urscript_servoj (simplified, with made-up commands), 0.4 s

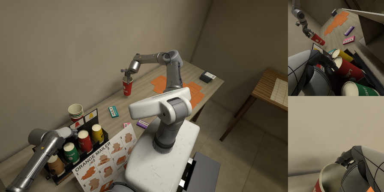R joints 65 86 -96 68 -105 35 -111, 612 -684 226, 7 5 -100, 62 -79 0, 82, tips 11 3 134, 25 102 135, 6 102 135, -11 98 131. L joints 54 42 -62 113 76 -54 -28, 565 9 228, 15 -6 -99, 14 99 -4, 77, tips 11 -4 134, 26 -97 135, 7 -98 135, -11 -44 71. Torso joints 883. Base. Camera 17 325 1164, 28 -67 -69, -87 -48 12
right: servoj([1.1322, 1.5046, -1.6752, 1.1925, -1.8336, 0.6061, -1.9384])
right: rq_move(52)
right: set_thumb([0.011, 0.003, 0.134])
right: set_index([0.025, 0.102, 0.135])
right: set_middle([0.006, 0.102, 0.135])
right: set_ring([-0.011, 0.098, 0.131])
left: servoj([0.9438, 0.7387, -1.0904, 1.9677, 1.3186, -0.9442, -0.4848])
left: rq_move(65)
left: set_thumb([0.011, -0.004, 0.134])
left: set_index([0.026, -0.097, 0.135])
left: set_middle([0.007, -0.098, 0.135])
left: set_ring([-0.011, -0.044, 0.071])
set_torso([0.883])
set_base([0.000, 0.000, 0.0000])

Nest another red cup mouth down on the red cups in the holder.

right: servoj([1.1514, 1.5274, -1.6666, 1.2115, -1.8237, 0.6303, -1.9578])
right: rq_move(89)
right: set_thumb([0.010, 0.010, 0.134])
right: set_index([0.024, 0.098, 0.136])
right: set_middle([0.007, 0.100, 0.135])
right: set_ring([-0.011, 0.097, 0.131])
left: servoj([0.9563, 0.7527, -1.0790, 1.9964, 1.3269, -0.9576, -0.4618])
left: rq_move(29)
left: set_thumb([0.010, 0.004, 0.134])
left: set_index([0.026, -0.106, 0.135])
left: set_middle([0.007, -0.107, 0.135])
set_base([0.000, 0.000, 0.0002])
